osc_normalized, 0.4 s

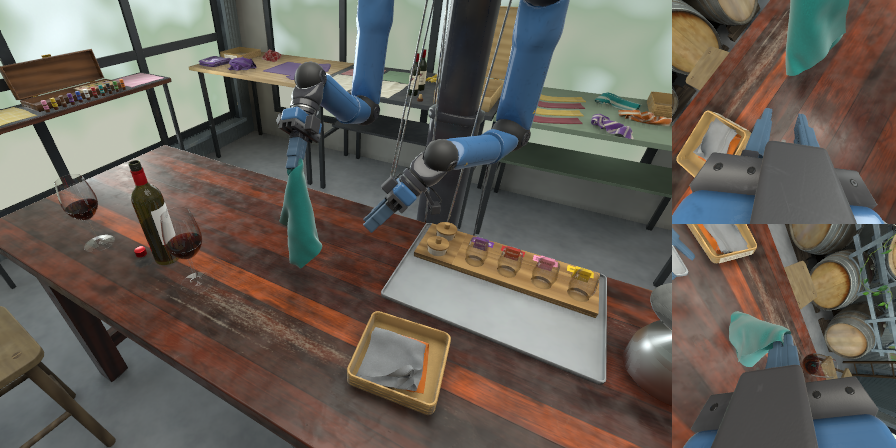R 557 -130 320, 66 28 -69, 74 -14 66, 2. L 495 49 192, 56 -45 -69, -80 -50 -33, 34. Base. Camera 1130 426 724, -64 -49 -59, -60 80 -1

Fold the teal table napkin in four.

[0.036, -0.093, 0.178, -0.359, 0.036, 0.013, 0.91, -0.100, -0.123, -0.125, -0.416, -0.035, 0.090, 0.27, 0.000, 0.000, 0.000]
